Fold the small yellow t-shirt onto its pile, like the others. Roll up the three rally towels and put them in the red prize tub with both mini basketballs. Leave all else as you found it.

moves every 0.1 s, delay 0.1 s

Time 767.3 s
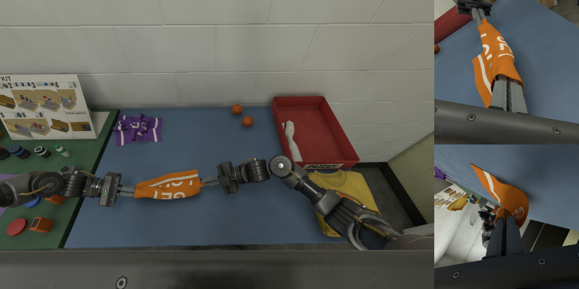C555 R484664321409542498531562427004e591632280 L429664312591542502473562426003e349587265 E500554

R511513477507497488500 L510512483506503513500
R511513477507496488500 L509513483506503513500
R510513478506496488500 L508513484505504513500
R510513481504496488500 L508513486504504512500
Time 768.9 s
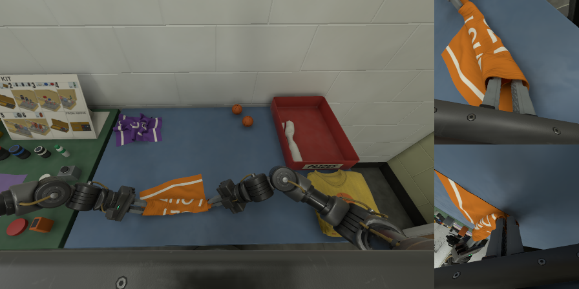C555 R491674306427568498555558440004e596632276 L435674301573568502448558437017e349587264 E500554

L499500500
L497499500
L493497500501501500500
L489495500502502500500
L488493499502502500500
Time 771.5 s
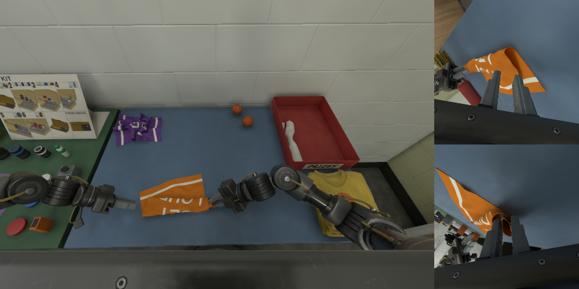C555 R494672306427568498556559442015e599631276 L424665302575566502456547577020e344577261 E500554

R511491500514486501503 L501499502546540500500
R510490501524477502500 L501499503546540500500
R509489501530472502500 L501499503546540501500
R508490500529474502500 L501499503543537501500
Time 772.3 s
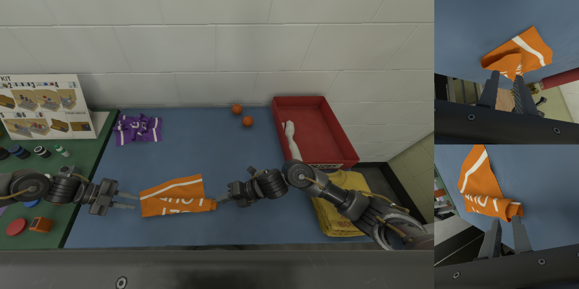C555 R500666306426567498567574502018e606626279 L424665304576565502534457584023e344577263 E500554

hold
R500500500509491500503 L501500501506505499503
R499499499526476502500e504494505 L502500502518515499500
R499499499540465503500 L502500502527522499505
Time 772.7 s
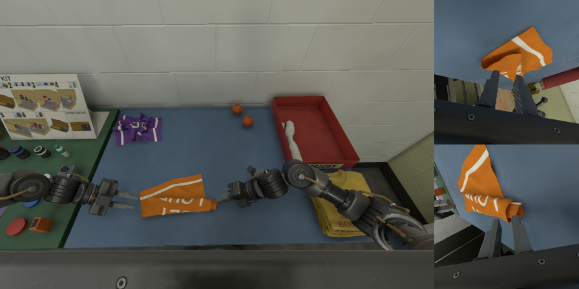C554 R500666306426567498566574513020e606625280 L424665304577564502538452580023e345577263 E500554

R499499499546460503500 L502499503531525500500
R499499499547459503500 L502499503532525500500
R499498499547459503500 L503500503532525499500e501499505
R499499500548459503503 L503501502534527499508
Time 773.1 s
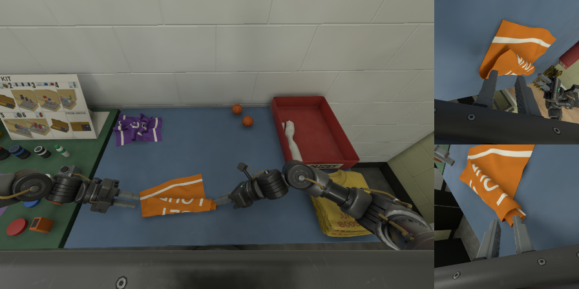C555 R499666306424565498536545581021e608623281 L425665305578563502558427537028e345577264 E500554

R499499500548460503500 L504501502538530499500
R499499500548461503500 L505502500541532499506
R499499499548460503500 L506503500544533499500
R498499499548460502503 L505502501544532499506
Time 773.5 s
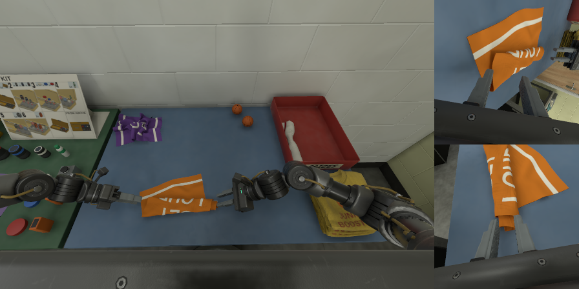C555 R499665305423564498483482597024e610621283 L427665306580560502558424471042e346578266 E500554

R498499500548461503500 L505502501544532499500
R499499499549462503500 L505502501544531499506
R499498499549462503500 L505503501544531499500
R497499499549461503510 L504502500537526499500
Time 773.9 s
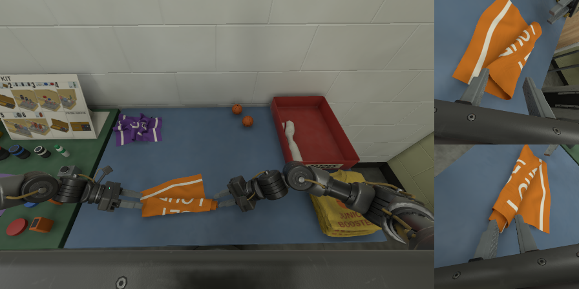C555 R498665305422562498444431545027e611619285 L429666306582557502531460414054e347579267 E500554

R493501499549461503500e498495509 L503502500523516499500
R489503500549462504508e496497508 L501502500511508500500
R488503499550463504500e495499507 L501502500507504500500
R488503499550464504509e494499506 L501502500506504500500e501498504
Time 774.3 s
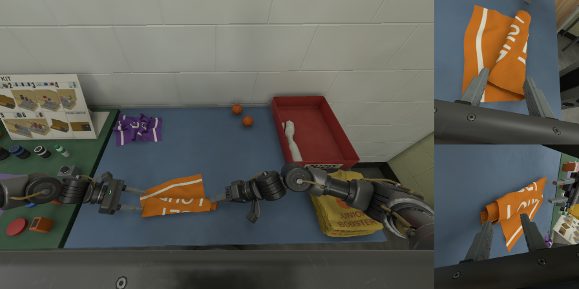C555 R495666305420560498445426462045e610617288 L430667306583556502510488401054e347580268 E500554

R488503498550464504500 L501502499506504500500
R488503498550464504508 L501501501506504501500
R489503499550464504500 L502502500506504501500
R492502500540472503500 L502501500505503500500
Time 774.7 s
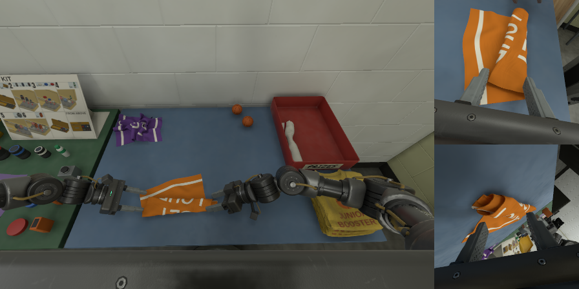C555 R490667304418557498483473405062e607617291 L430668306583556502505497400054e348580269 E500554

R495501500522485502500
L500500500
hold
hold
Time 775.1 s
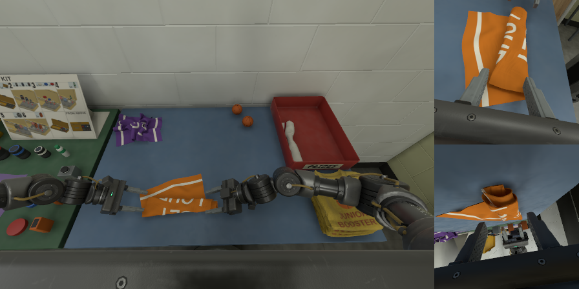C555 R488667304417556498503500400062e606617292 L430668306583556502503500400054e348580269 E500554

R500504500 L503503501
R499509500 L506507501
R498511499 L509509502
R497511499 L509508502
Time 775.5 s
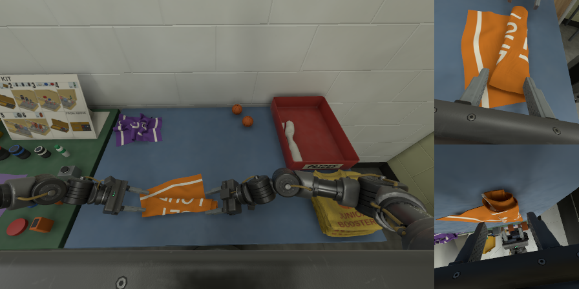C555 R488670304417556498503500400062e605618291 L432671307583556502503500400054e349582271 E500554

R497511500 L509508502
R497511500 L508508501
R498509500 L505509501
R498507499 L504508500
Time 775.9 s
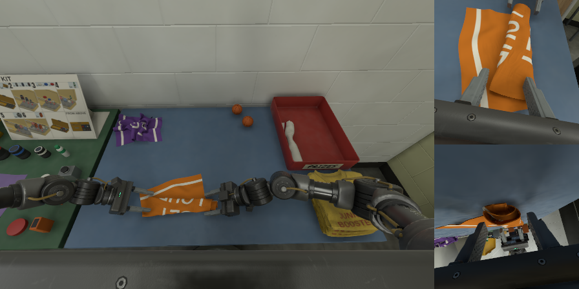C555 R487674304417556498502500400062e603620290 L435674307583556502503500400054e351585273 E500554

R499505500 L502506500
R500503500500500500488 L500503500500500500490
L500502500
R500500500500500500480 L500501499500500500479
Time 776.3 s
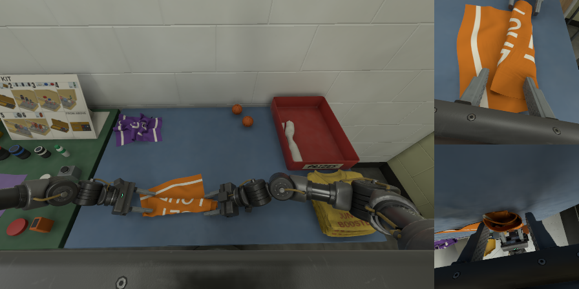C555 R487676304417556498503500400050e603620290 L436676307583556502503500400054e352587273 E500554

L500500496
R500500501500500500490 L500500494500500501490
R500500501500500500490 L500501492500500501490
R500500501500500500490 L500501492500500500490
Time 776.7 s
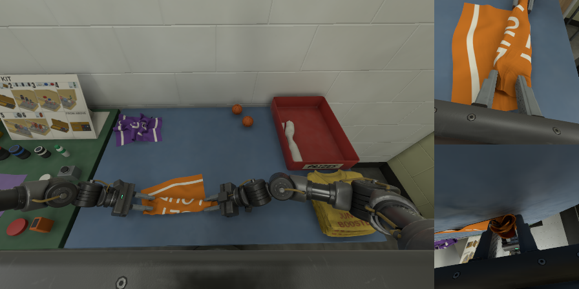C555 R487676305417556498503500400027e603620290 L436676305583556502503500400023e351586272 E500554

R500500500500500500490 L500500492500500500490
R500500500500500500492 L500500492500500500490
R500500500500500500491 L500501493500500500493
R500500501500500500491 L500501493
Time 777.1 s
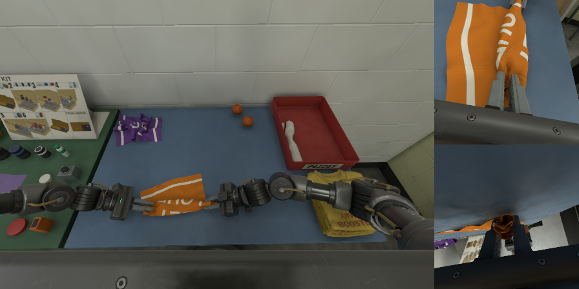C555 R487676305417556498503500400012e603620290 L436676302583556503503500400005e350586271 E500554

R500500501500500500494
R500500500500500500494 L501500497
R500500500500500500495
R500500500500500500495 L500501499
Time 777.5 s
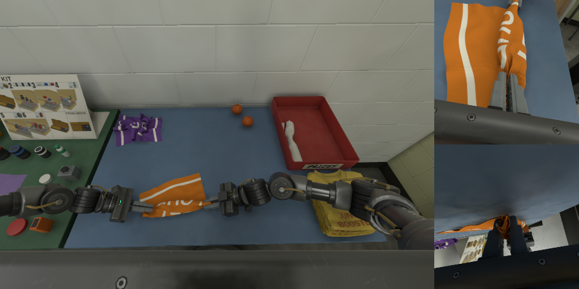C555 R487676305417556498503500400010e603620290 L436676301583556503503500400005e350586270 E500554

R500500500500500500495
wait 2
R498492503499499503500 L499492497499498497500
R497483506497498505500 L498483494498495494500
R496477508496497507500 L498478493497493493500
R496478506496497507500 L498478493497493493500
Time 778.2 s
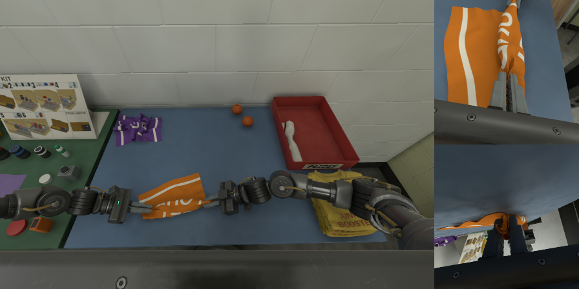C555 R486672306415552495504497400010e603619292 L435672299585552505507498400004e348584266 E500554

R496482506492499506500 L498482495493491493500
R497486506488501505500 L498486496489489492500
R496488506485501504500 L498488496487488492500
R496490506483503502500 L498489496484487493500
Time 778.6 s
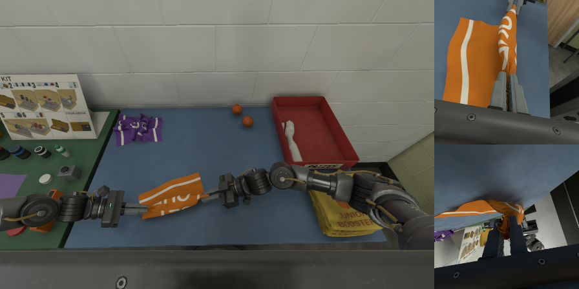C555 R484665309411544489505485401010e602617294 L435665298589544511520485403004e345581260 E500554

R497493504471510498500 L498493498472483493500
R499498502458518494500 L499498500459479492500
R499501501450523492500 L499501501450477491500
R499501502448524491500 L500501501448477490500
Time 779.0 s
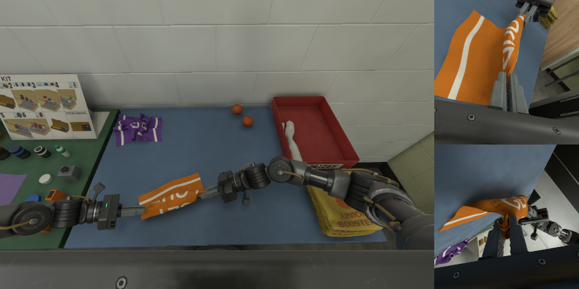C555 R483663310410541485489444418010e600619293 L434663297590541515538445426004e345581258 E500554

R499501502448524491500 L499501502448476491500
R500501502449523491500 L499501502448476491500e500500501
R499501501449523491500 L499501502448477491500
R500501502448524491500 L499501501448477491500
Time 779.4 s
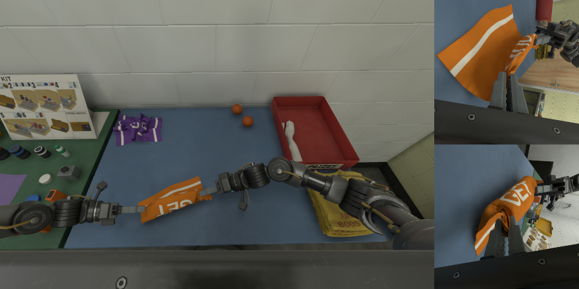C554 R483663311410541485462409482006e598623290 L434663298590540515542409495005e345581258 E500554

R500501502448524491500 L499501500449477492500
R500501502451522492500 L499501501451478492500
R499500501468514495500 L499500500468485495500
R500500501487506497500 L500500500486494498500
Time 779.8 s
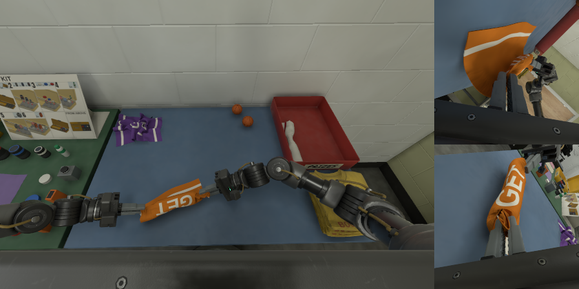C554 R483663312410540485458426553006e595626287 L433663298590541515522426564004e345582257 E500554

hold
R501500500 L500500501
R501500499500500500500
hold
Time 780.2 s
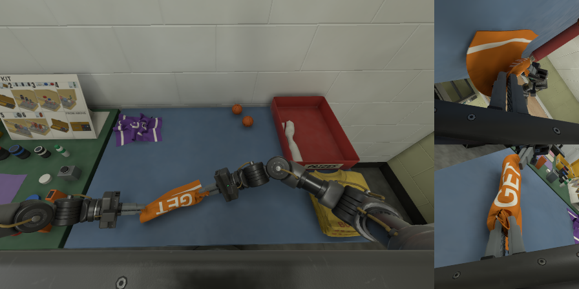C555 R482663312410541485458430558006e595626287 L433663298590541515521430569004e345582257 E500554

hold
R501500501480510497500 L500500501486493497500
R501500502460519493500 L500500503471487495500
R500500502448524491500 L499500504463484494500
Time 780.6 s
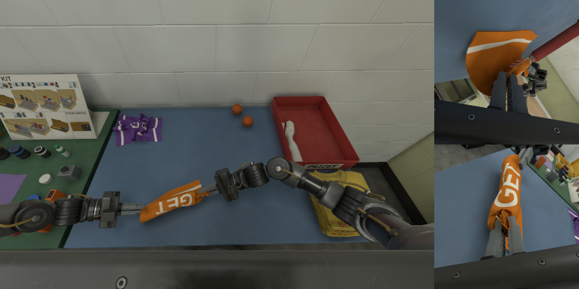C555 R483663312410540485462442572006e595628285 L434663299590541515515438577004e345583257 E500554

R500500503448524491500 L499500504462484494500
R500500503448524492500 L499500504463484494500
R501500502447525491490 L500500504462483494500
R501500502447525491500 L500499504462483494500
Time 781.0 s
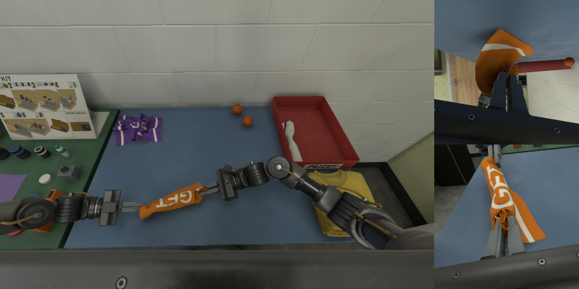C555 R483663313410540486489509599006e591631282 L433663300590541514492484598004e345584257 E500554

R501500502447524492500 L500499504462484494500e501500504
R500500502448524493500 L499500504463484494500
R500500502448524492500 L499500505463484495500
R500500502447524492500 L500500504462484495500
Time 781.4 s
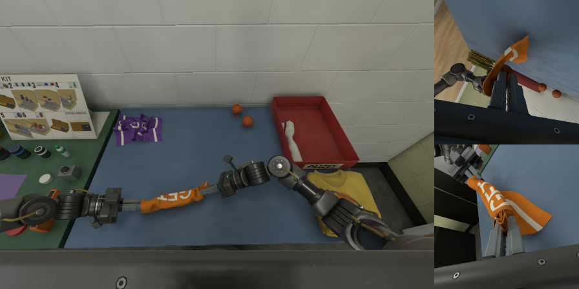C555 R483664314409541487523572565005e587634278 L433664302590541513471536588004e346584258 E500554

R500500502447524492500 L500500505463484494500
R500500502447524493500 L500500504463483494500
R500500503447525493500 L500500504462483495500
R500499502447525493500 L500499504462484495500
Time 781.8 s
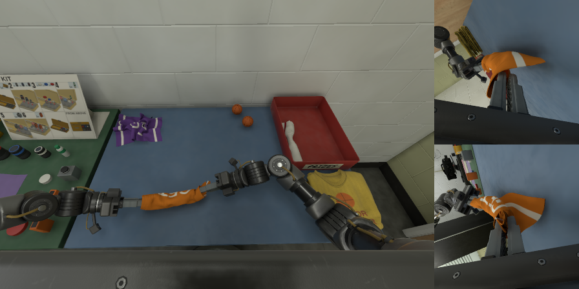C555 R483664315409541487542591492005e583636276 L433664304590541513459576550004e346585258 E500554

R501500501450523493500 L500500504465485495500
R501500501467515495500 L500500503477490496500
R500500501486506498500 L500500501490496499500
L500500500498499500500
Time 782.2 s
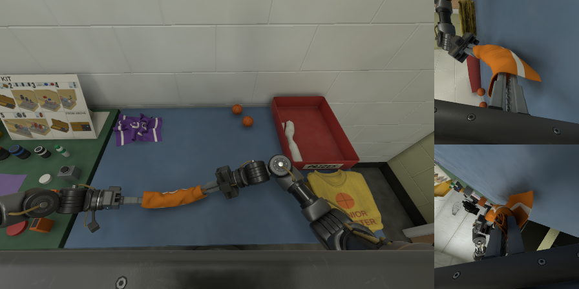C555 R483664315409541488538566436005e580638274 L433663305591540512458590510004e347586258 E500554

hold
hold
hold
hold
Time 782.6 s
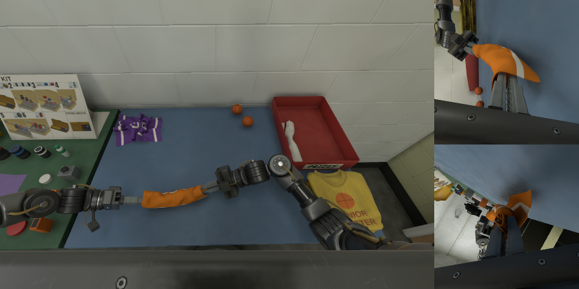C555 R483663315409541488538566435005e580638274 L433664305591541512458590509004e347586258 E500554

R507501499501501499500 L505501505500501501500
R514502499502502499500 L511502509500503501500
R519503499503502499500 L516502512500503502500
R519502500503502499500 L516502511500503502500
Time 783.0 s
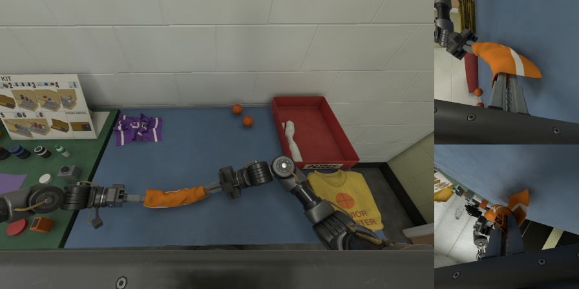C555 R487664315410542491538567436005e584638272 L437664308590542509457590510004e349589261 E500554

R518502500503502499500 L515502511499503502500e507506517
R517503499503502498500 L514502510499504502500
R511506496504501497500 L509505504500503503500
R506508492504500495500 L504508496500502505500
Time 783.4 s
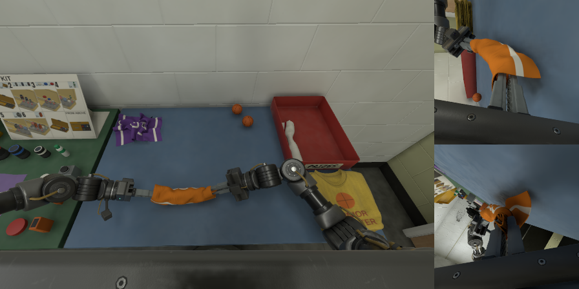C555 R494665314411545495538569438005e589638268 L442665311589545505455588511004e351591267 E500554

R502510488504499494500 L501510491500501506500
R501510488505498494500 L501510490500501506500
R501510487506498494500 L501510488500501506500
R501509485506498495500 L501509487499501506500
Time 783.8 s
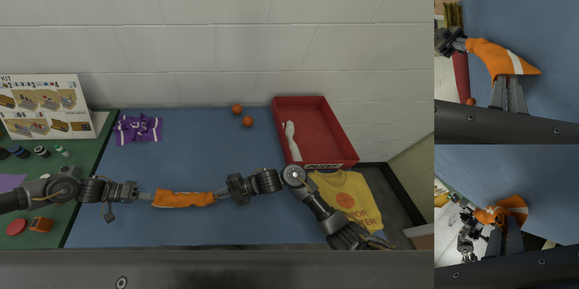C555 R494669310415552497545570444005e590639264 L442669308585552504448585512004e352591267 E500554

R501508484506497495500 L501508485499501505500
R501507484506497496500 L500507485500501505500
R500505490504498497500 L500505490
hold
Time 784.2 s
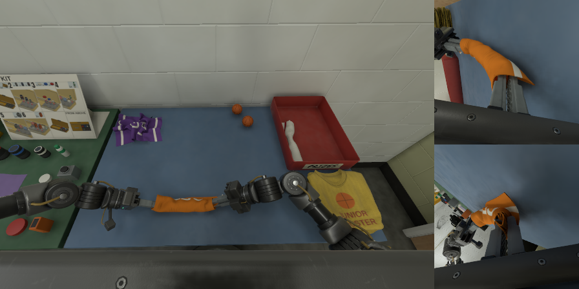C554 R495672304418557498550571451005e591639260 L443672302582557503443581513004e351591266 E500554

R500500500
hold
hold
hold
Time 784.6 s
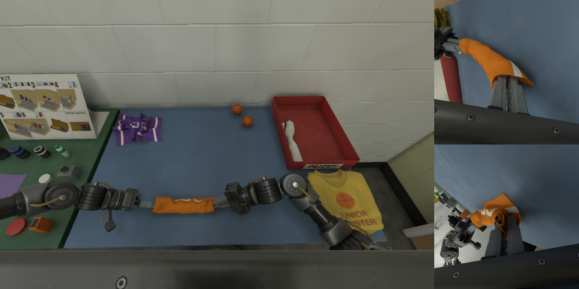C555 R495672304418557498551571451005e591639260 L443672302582557503443581512004e351591265 E500554

R500500500500500500510 L500500500500500500505
R500500500500500500504
hold
hold
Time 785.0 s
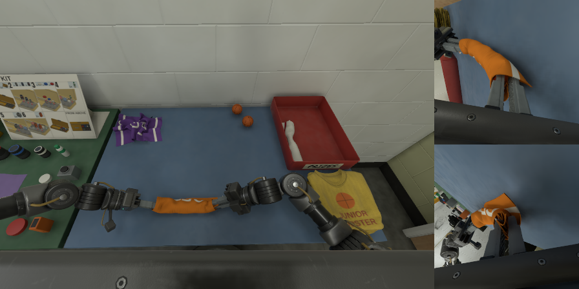C555 R495672304418557498551571451009e591639260 L443672302582557502443581512009e351591266 E500554

R500500500500500500509 L499499500500500500509
hold
L500500500500500500497
L500500500500500500491
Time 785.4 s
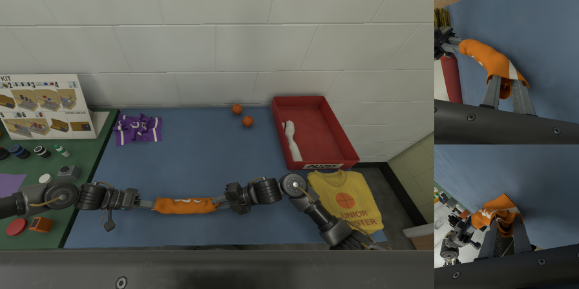C555 R495672304418557498551571451018e591639260 L442672302582557503443581512018e351591266 E500554

L500500500500500500491
L500500500500500500505
L501500500500500500510
hold
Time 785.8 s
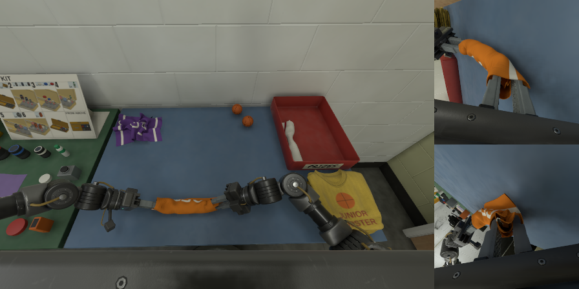C555 R495672304418557498551571451018e591639260 L442672303582557502443581512021e351591266 E500554

R501499500 L499499500
R502499500 L498499499
R506497500501499499500 L495498499501501500500
R510495500502498498500 L491496499502502501500
